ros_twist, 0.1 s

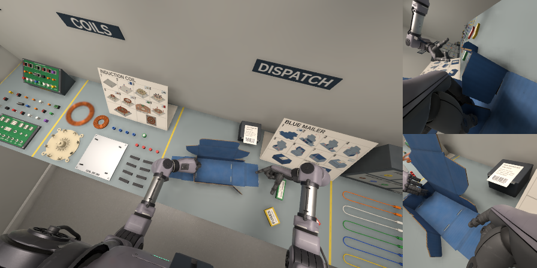R 360 -274 981, -65 37 -67, 74 54 -42, 72, tips 15 -13 123, 26 105 125, 5 44 74, -11 40 66, -27 37 60. L 358 95 895, 52 -20 -83, 3 98 -22, 0, tips 14 -43 123, 21 -54 125, 5 -55 125, -12 -43 56, -28 -40 51. Base. Camera 214 16 1788, 35 10 -93, 28 -96 0

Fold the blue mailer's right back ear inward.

right_twist: {linear: {x: 0.146, y: 0.091, z: -0.104}, angular: {x: 0.01, y: 0.02, z: -0.25}}
right_gripper: {position: 0.072}
right_thumb: {thumb_x: 0.000, thumb_y: 0.000, thumb_z: 0.000}
right_index: {index_x: 0.000, index_y: 0.000, index_z: 0.000}
right_middle: {middle_x: 0.000, middle_y: 0.000, middle_z: 0.000}
right_ring: {ring_x: 0.000, ring_y: 0.000, ring_z: 0.000}
right_little: {little_x: 0.000, little_y: 0.000, little_z: 0.000}
left_twist: {linear: {x: -0.001, y: -0.001, z: 0.011}, angular: {x: 0.00, y: 0.00, z: 0.00}}
left_gripper: {position: 0.000}
left_thumb: {thumb_x: 0.000, thumb_y: 0.000, thumb_z: 0.000}
left_index: {index_x: 0.000, index_y: 0.000, index_z: 0.000}
left_middle: {middle_x: 0.000, middle_y: 0.000, middle_z: 0.000}
left_ring: {ring_x: 0.000, ring_y: 0.000, ring_z: 0.000}
left_little: {little_x: 0.000, little_y: 0.000, little_z: 0.000}
cmd_vel: {linear: {x: 0.000, y: 0.000}, angular: {z: 0.00}}
